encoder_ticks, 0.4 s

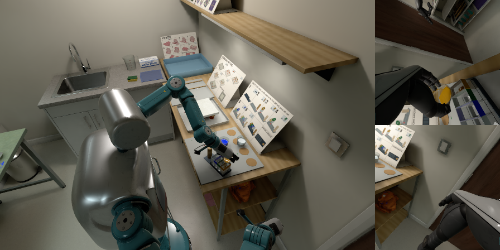R joints 105 73 -110 114 69 -42 55, 495 -293 1027, 0 28 -96, 100 2 0, 71, tips 15 -12 123, 16 105 124, 6 43 74. L joints 115 25 -124 115 43 -50 53, 510 72 1023, 37 29 -88, -61 79 0, 47, tips 16 -14 124, 21 -77 126, 4 -77 125. Torso joints 355. Base. Camera 183 -503 1832, 16 73 -66, 96 -26 -6
3243,2879,795,3349,2838,1567,2671,71,15,-12,123,16,105,124,6,43,74,3359,2329,641,3352,2541,1474,2653,47,16,-14,124,21,-77,126,4,-77,125,355,0,0,2048

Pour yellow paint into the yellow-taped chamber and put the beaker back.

3243,2878,795,3350,2838,1567,2672,71,15,-12,123,16,105,124,6,43,74,3373,2370,639,3291,2716,1612,2541,33,16,-32,122,21,-66,123,4,-71,124,355,0,0,2048
